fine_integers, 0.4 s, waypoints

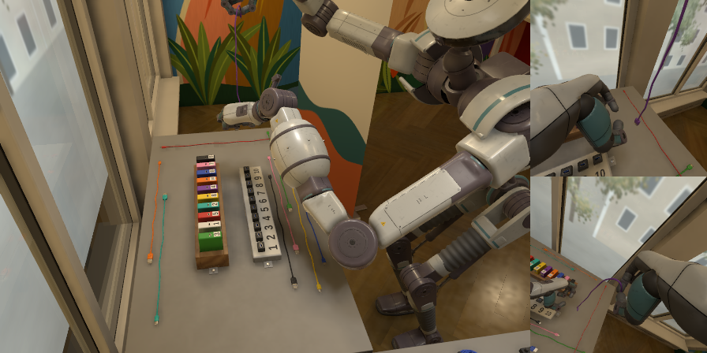R 693 -348 505, 0 0 -100, 100 1 0, 0, tips 22 47 134, 28 67 137, 9 55 79. L 723 -237 181, -3 -61 -79, -99 11 -4, 10, tips 24 -37 133, 26 -80 136, 9 -54 93. Base. Camera 811 942 880, -12 -78 -61, -99 15 0
69280,-34810,50537,22110,22246,-2,0,2229,4730,13362,2761,6703,13674,865,5506,7941,72284,-23671,18101,17236,-19615,6324,1008,2398,-3684,13330,2583,-8023,13571,879,-5441,9283,0,0,0

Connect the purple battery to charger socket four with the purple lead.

69288,-34836,50528,22114,22251,6,16,2823,7173,11800,3288,4393,11970,866,5508,7931,73009,-23210,14704,18089,-21863,4024,1034,2413,-3621,13349,2577,-7996,13515,879,-5446,9298,1,-4,-1
